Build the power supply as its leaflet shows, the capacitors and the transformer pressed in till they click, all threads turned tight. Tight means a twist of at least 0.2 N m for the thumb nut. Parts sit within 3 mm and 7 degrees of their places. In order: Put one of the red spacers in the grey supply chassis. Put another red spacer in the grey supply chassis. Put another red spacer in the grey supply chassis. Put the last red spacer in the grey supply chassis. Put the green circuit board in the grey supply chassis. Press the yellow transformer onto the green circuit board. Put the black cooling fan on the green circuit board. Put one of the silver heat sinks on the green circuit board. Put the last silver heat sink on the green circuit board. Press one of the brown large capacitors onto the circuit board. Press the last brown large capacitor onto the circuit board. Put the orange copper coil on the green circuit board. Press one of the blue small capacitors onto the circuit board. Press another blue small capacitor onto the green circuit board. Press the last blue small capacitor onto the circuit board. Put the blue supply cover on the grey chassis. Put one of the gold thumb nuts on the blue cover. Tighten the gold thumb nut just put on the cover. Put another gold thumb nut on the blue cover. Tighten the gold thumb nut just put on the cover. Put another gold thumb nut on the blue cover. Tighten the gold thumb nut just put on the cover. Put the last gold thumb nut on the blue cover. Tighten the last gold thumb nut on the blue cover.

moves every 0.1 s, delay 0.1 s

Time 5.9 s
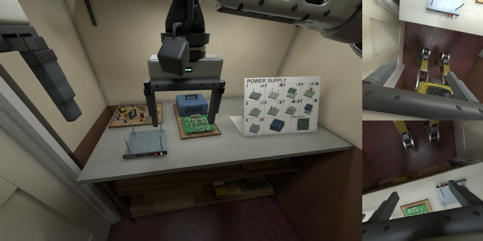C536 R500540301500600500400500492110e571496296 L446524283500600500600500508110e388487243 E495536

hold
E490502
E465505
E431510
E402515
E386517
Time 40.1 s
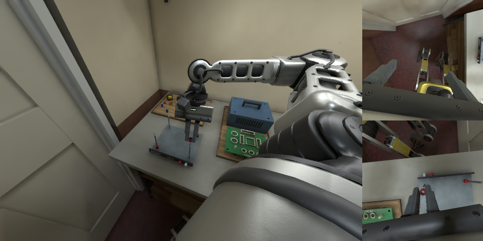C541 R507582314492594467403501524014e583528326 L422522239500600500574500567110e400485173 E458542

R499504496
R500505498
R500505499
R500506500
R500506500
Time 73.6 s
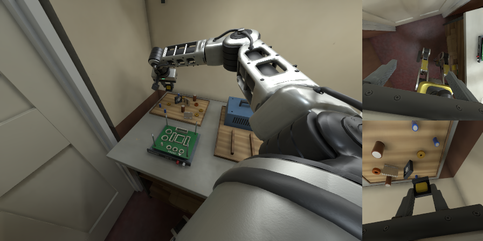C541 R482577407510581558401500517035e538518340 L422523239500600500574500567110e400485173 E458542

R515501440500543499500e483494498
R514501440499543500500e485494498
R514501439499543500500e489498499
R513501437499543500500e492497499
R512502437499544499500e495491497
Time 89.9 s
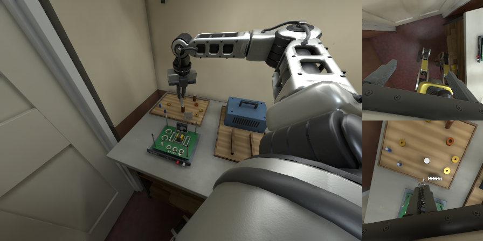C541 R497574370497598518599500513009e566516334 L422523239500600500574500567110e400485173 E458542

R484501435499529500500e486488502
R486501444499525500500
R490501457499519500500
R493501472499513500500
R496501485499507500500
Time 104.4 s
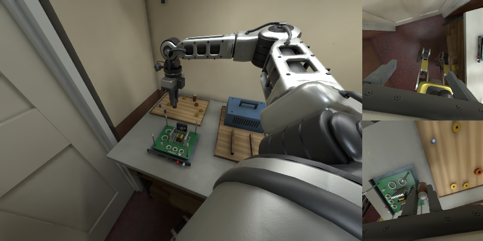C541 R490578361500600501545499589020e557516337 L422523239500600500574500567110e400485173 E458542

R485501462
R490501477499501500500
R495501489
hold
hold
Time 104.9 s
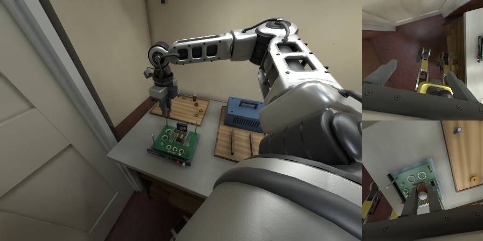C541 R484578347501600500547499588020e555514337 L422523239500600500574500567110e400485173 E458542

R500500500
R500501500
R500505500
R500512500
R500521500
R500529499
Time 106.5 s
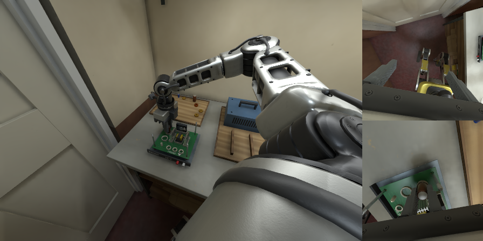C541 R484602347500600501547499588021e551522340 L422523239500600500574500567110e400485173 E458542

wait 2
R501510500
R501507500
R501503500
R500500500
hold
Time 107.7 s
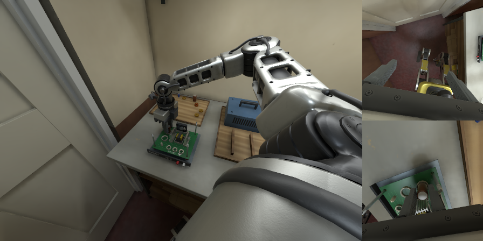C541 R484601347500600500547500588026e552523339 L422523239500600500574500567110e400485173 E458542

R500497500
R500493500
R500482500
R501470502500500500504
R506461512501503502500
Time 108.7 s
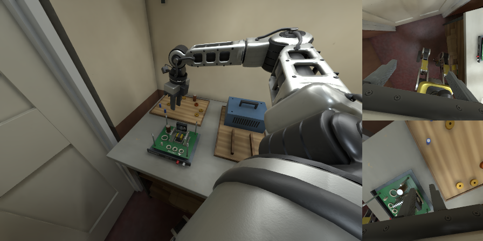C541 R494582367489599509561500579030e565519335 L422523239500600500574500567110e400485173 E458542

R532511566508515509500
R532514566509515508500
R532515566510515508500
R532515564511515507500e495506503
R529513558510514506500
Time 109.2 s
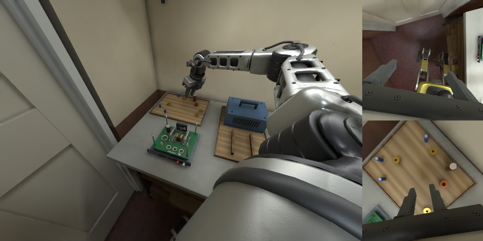C541 R511589402479594528580500560030e570525333 L422523239500600500574500567110e400485173 E458542

R524511549509511505500
R515510532506507503500
R507507517503504501500
R501504507502502501500
hold
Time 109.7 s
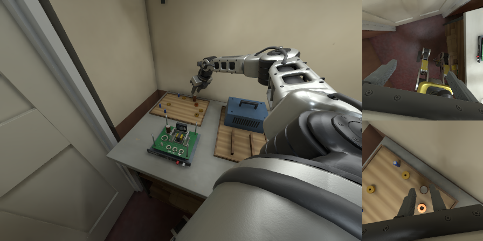C541 R520594421478589541588500547030e565528336 L422523239500600500574500567110e400485173 E458542

hold
hold
R499506500
R499513500
R500520500
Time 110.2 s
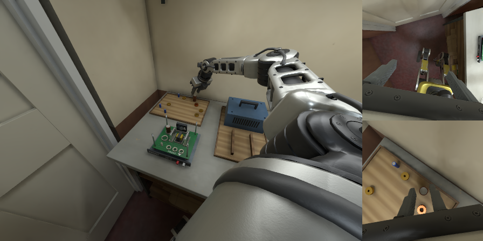C541 R520596421478588542588500547030e565529336 L422523239500600500574500567110e400485173 E458542

R500521500
R499515500
R500507500
R500503499
hold
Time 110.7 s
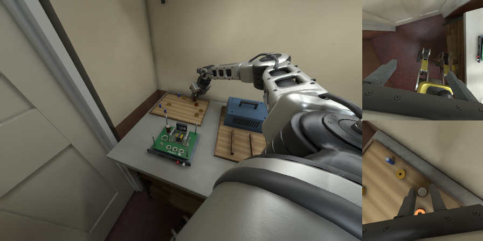C541 R520603421478588542588500547030e563532337 L422523239500600500574500567110e400485173 E458542

R500500500
R500500500500500500470
R500500500
R500500500
hold
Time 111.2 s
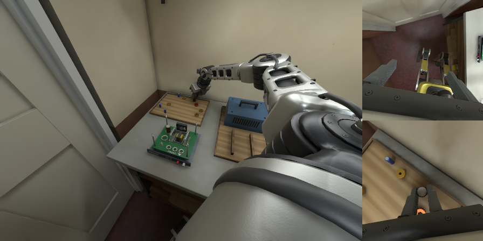C541 R520603421478588542588500547020e563532337 L422523239500600500574500567110e400485173 E458542

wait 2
R500498500
R500493500
R500480500
R500467500
R498455497500499500500
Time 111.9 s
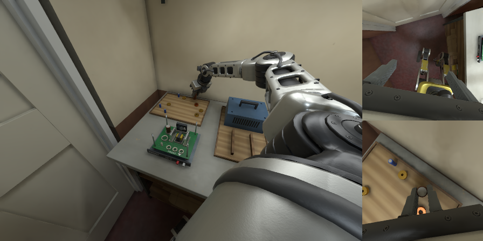C541 R520599421478588542588500547020e564531336 L422523239500600500574500567110e400485173 E458542

R495450491500498500500
R486458473500493500500e520486490
R477471454499488500500e526492486
R471486441499485500500e527500485
R469496435500484500500
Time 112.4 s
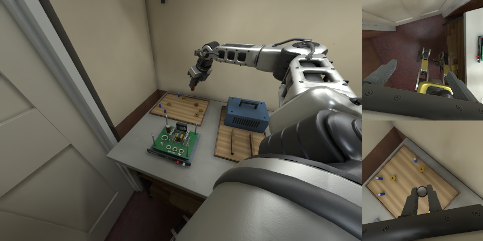C541 R513577407473588539582500557020e574524332 L422523239500600500574500567110e400485173 E458542

R467501433500483500500
R467501432499483500500
R467501432499483500500
R467501432499483500500
R467502432499482500500
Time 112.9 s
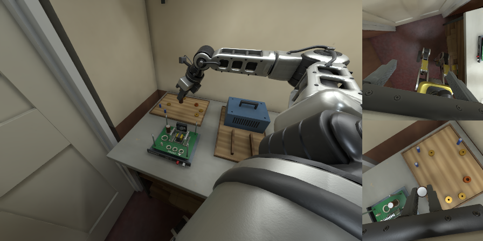C541 R496576371463588530561499579020e583527326 L422523239500600500574500567110e400485173 E458542

R467502433499483500500e492493505
R471502439499485500500
R476501449499487500500
R483501464498490500500
R489500478499494500500
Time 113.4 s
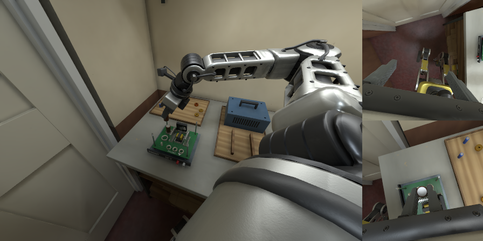C541 R482576341457588518538499593020e578524329 L422523239500600500574500567110e400485173 E458542

R495500490
hold
R500501500
hold
R500501500
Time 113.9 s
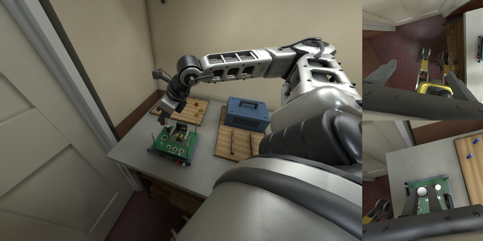C541 R480576337456588516535500594020e576523330 L422523239500600500574500567110e400485173 E458542

R500505500
R500511501
R500519501
R500527500500500501500
R500535500
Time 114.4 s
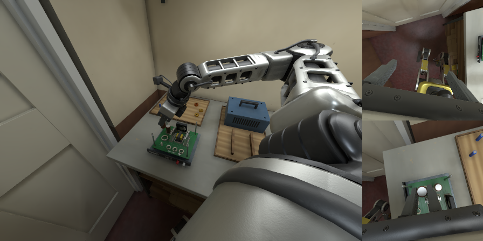C541 R480583337456588516535500594020e575524331 L422523239500600500574500567110e400485173 E458542

R500537500e493505504
R500530500
R500520500
R500515500
R500512500
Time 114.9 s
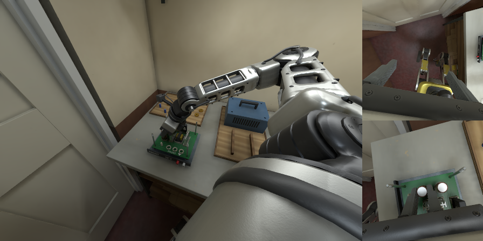C541 R479598337455588516535500594020e573527332 L422523239500600500574500567110e400485173 E458542

R499511500
R498512501
R498511501
R498511501
hold
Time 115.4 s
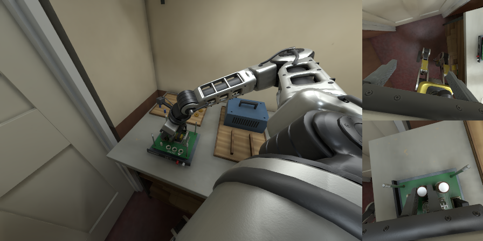C541 R479600337455588517535500594020e571528333 L422523239500600500574500567110e400485173 E458542

hold
R499508501
R500506501
R500503500
R501500500
hold
R500500500500500499510
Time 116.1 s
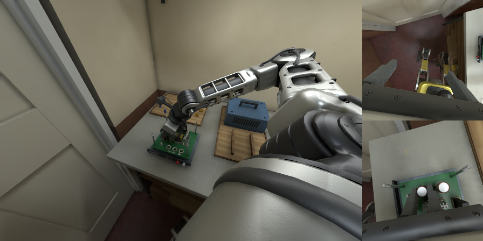C541 R479600337455588517535500594020e572528333 L422523239500600500574500567110e400485173 E458542

R500500500500500499506
hold
hold
R500499500
R500496500
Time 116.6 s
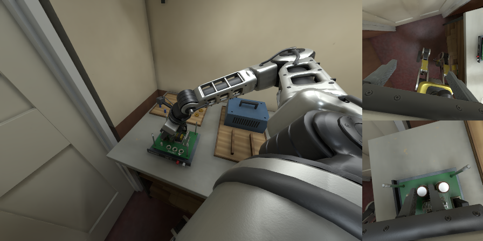C541 R480600337456588516535500594026e572528333 L422523239500600500574500567110e400485173 E458542

R500489500
R501473501
R503459504500501500506
R512461521499502497500
R523472540498503495500
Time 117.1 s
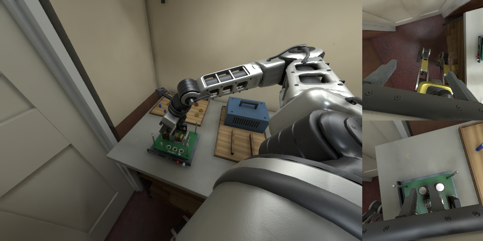C541 R480589338456588517535500594032e575526331 L422523239500600500574500567110e400485173 E458542

R532487554497504494500
R536499560496504493500e506498495
R537507562496504492500
R537511562497504492500
R537516561497504492500
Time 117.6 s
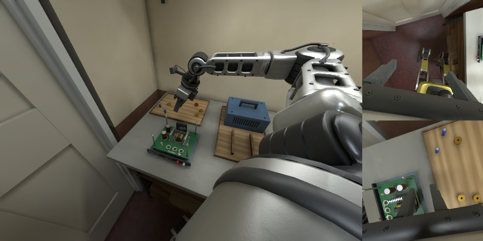C541 R496583365467593514541501591032e580525328 L422523239500600500574500567110e400485173 E458542

R536516561498504493500
R535516559498504493500
R534516556497504493500
R529522548498504494500
R522529537499503495500
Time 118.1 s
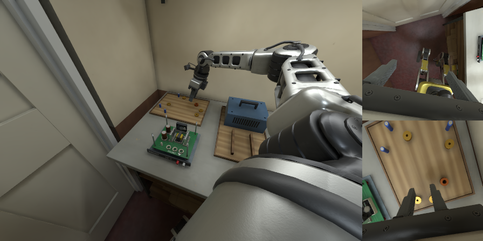C541 R515591397480598510548501588032e569525334 L422523239500600500574500567110e400485173 E458542

R513529522
R504523509500500498500
R500513502
hold
hold
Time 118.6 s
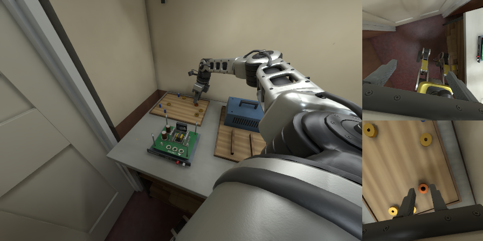C541 R522602407485598508550500586032e558530338 L422523239500600500574500567110e400485173 E458542

hold
R500507500e498500501
R500514499e497503501
R500513499e497503501
R501508500
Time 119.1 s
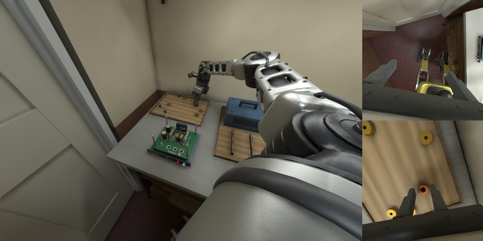C541 R522605407485598509550500586032e557531339 L422523239500600500574500567110e400485173 E458542

R500504501
R500503500
hold
R500500500500501500500
R500500500
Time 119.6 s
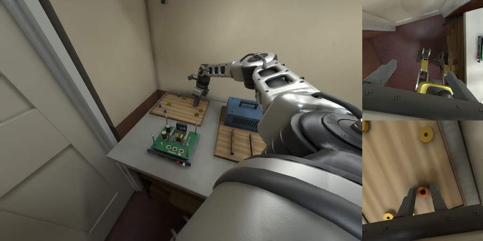C541 R522608407485599509550500586032e556532339 L422523239500600500574500567110e400485173 E458542

R500500500500500500487
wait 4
R500500500500500500494
hold
hold
R500498500
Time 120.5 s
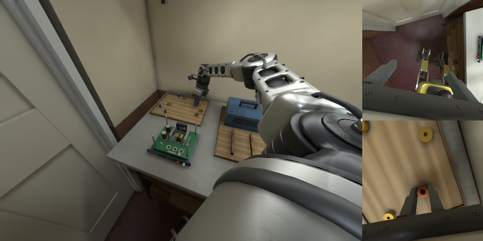C541 R522608407485599509551500586025e556532339 L422523239500600500574500567110e400485173 E458542

R500493500
R500481500
R500468500
R498456497500499500500
R495450491500497500500
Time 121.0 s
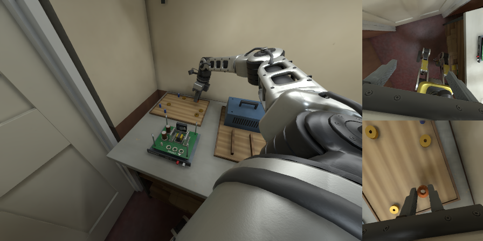C541 R522598407485598509551500586025e558529338 L422523239500600500574500567110e400485173 E458542

R486457475500490500500
R475470457499482500500
R468485443499477500500
R465496437499475500500e518497491
R464501436500474500500e511497494
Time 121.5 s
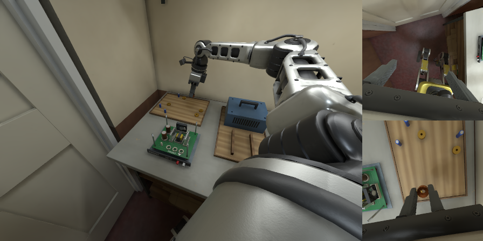C541 R512581391484598505530500596025e569522334 L422523239500600500574500567110e400485173 E458542

R463501435499474500500
R463501435499474500500
R464501435499474500500
R464501435499474500500
R464501436499474500500e475490509
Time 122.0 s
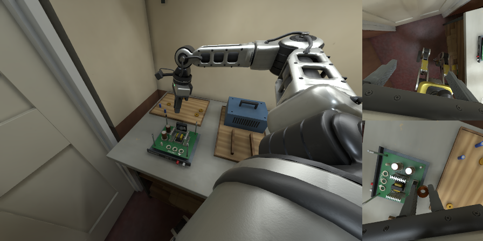C541 R492581353484599497478499598025e570521333 L422523239500600500574500567110e400485173 E458542

R468501443499477500500e474487508
R474501453499481500500
R482501467499487500500
R489501479499492501500
R495500490499496501500
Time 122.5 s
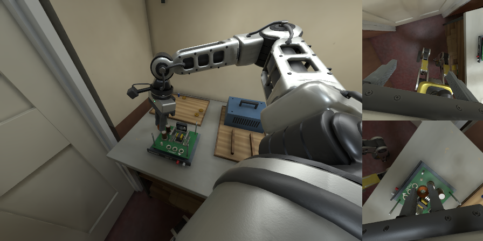C541 R478581329486599492446500584025e558516337 L422523239500600500574500567110e401485173 E458542

hold
hold
hold
R500508501
R500516501
R500527500
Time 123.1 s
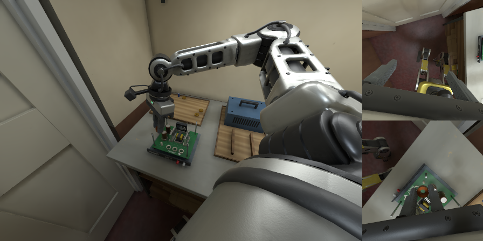C541 R477582327485598491444500583025e556516337 L422523239500600500574500567110e400485173 E458542

R500533500
R500533500
R500527500
R499520500e494503502
R499514500
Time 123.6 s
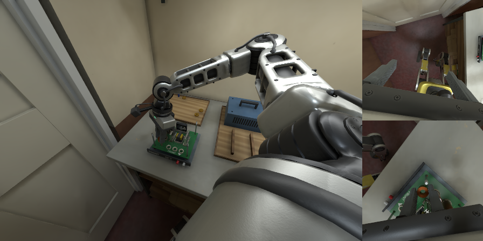C541 R477596327486598490444500583025e554522339 L422523239500600500574500567110e401485173 E458542

R500511500
R501510500
R500508500
R500505500
hold
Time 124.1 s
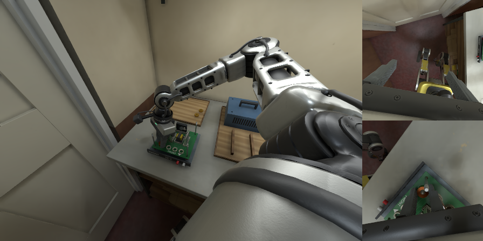C541 R477604327485598490444500583025e552523339 L422523239500600500574500567110e400485173 E458542

hold
R500500500500500500510
R500500500500500500503
hold
R500497500
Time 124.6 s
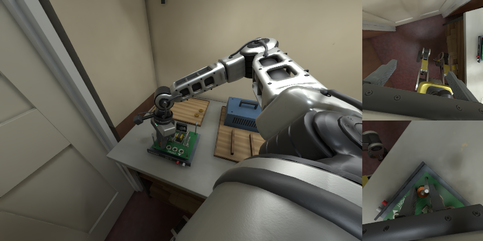C541 R477605327485598491444500583028e552524339 L422523239500600500574500567110e400485173 E458542

R500492500
R500480500
R500468501500501500493
R499457507500504500500
R497454518499508500500
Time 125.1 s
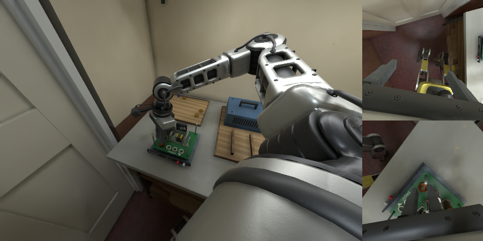C541 R477594328485598491446500584021e554521339 L422523239500600500574500567110e400485173 E458542

R493467540498517502500e504490497
R490484560498526504500e500495499
R488498570499531505500
R488506572499532505500
R489513573500532504500
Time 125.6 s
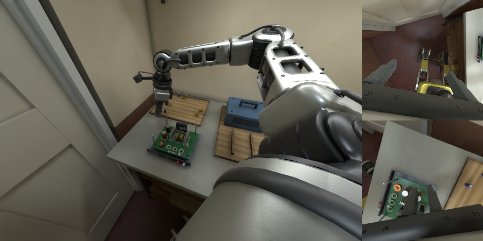C541 R473582351478597495478500597021e555517338 L422523239500600500574500567110e400485173 E458542

R489516574501532504500
R489518573502532505500
R489519571503531505500
R491521561503527504500
R493522546502521503500
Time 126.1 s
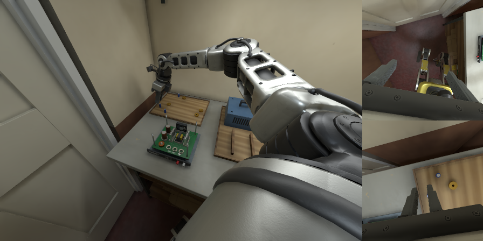C541 R467591393471595512540501592021e540524341 L422523239500600500574500567110e400485173 E458542

R496519527502512502500
R498514511
R500508503
hold
hold
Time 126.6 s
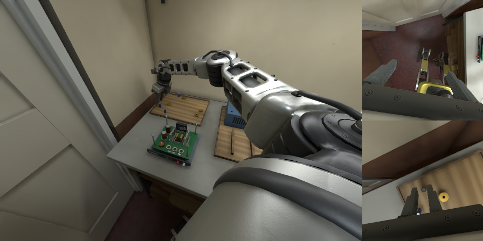C541 R466598402471594518553500585021e529531340 L422523239500600500574500567110e400485173 E458542

hold
R500506500
R500512500
R500516500
R500516501
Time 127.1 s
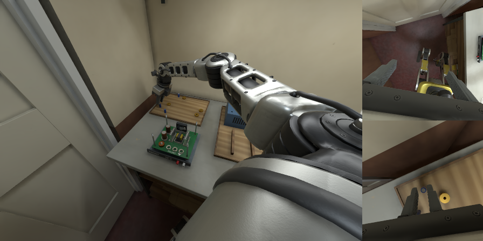C541 R466601402471594518553500585021e529532340 L422523239500600500574500567110e400485173 E458542

R501512500
R500506500
R500502500
hold
R500500500500500500479
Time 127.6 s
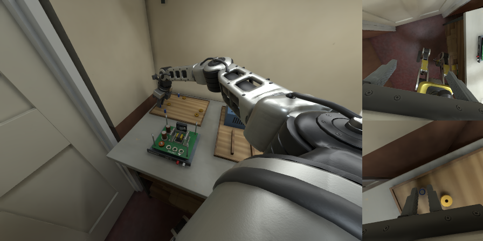C541 R466606402471594518553500585021e528535340 L422523239500600500574500567110e400485173 E458542

hold
hold
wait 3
R500497500
R500492500
R500477500
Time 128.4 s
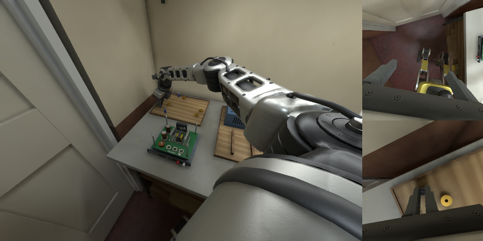C541 R466605402471594518553500585011e528535340 L422523239500600500574500567110e400485173 E458542

R500462499e506477501
R501451495e511470501
R503451487500499499500
R507463473500496500500
R511479458499494500500
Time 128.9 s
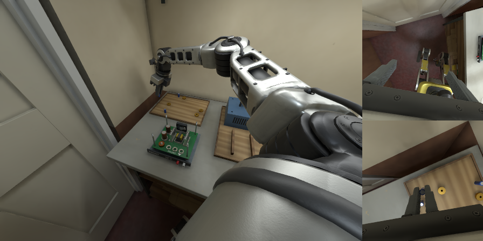C541 R467584399471594518552499585011e534523340 L422523239500600500574500567110e400485173 E458542

R513489446499494500500
R515495437499493500500
R516499431499491500500
R517501429499491500500e538498489
R517501428499491499500
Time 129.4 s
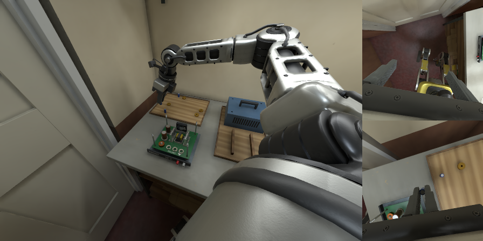C541 R474579367468594514540500592011e557517337 L422523239500600500574500567110e400485173 E458542

R517501428499491499500
R516501431499491500500
R515501436499492500500
R512500448500494500500
R508500465500496500500
